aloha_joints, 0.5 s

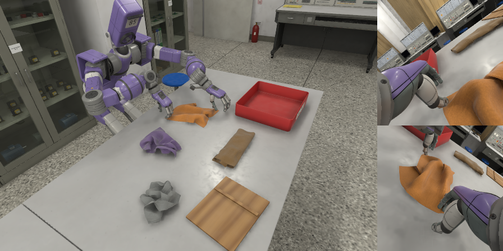R joints 117 48 -79 126 63 -88 78, 478 -104 821, -20 7 -98, 98 0 -20, 41, tips 15 19 125, 21 75 125, 3 74 125, -13 76 121. L joints 116 25 -81 78 35 -62 63, 736 71 822, 26 -1 -97, -97 0 -26, 41, tips 15 -19 124, 21 -75 126, 4 -75 125, -13 -76 122. Torso joints 262. Base. Camera 1211 -986 1543, -44 68 -59, 85 52 -4
[2.017, 0.433, -1.416, 1.357, 0.618, -1.084, 1.093, 0.43, 0.015, -0.019, 0.124, 0.021, -0.075, 0.126, 0.004, -0.075, 0.125, -0.013, -0.076, 0.122, 2.040, 0.835, -1.376, 2.196, 1.102, -1.532, 1.360, 0.43, 0.015, 0.019, 0.125, 0.021, 0.075, 0.125, 0.003, 0.074, 0.125, -0.013, 0.076, 0.121, 0.262, 0.000, 0.000, 0.000]

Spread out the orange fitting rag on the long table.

[2.013, 0.535, -1.427, 1.428, 0.638, -1.057, 1.080, 0.48, 0.012, -0.014, 0.125, 0.021, -0.074, 0.125, 0.004, -0.075, 0.125, -0.013, -0.076, 0.122, 2.026, 0.874, -1.371, 2.303, 1.104, -1.562, 1.422, 0.44, 0.015, 0.018, 0.125, 0.021, 0.075, 0.125, 0.004, 0.077, 0.126, -0.013, 0.076, 0.121, 0.262, 0.000, 0.000, 0.000]
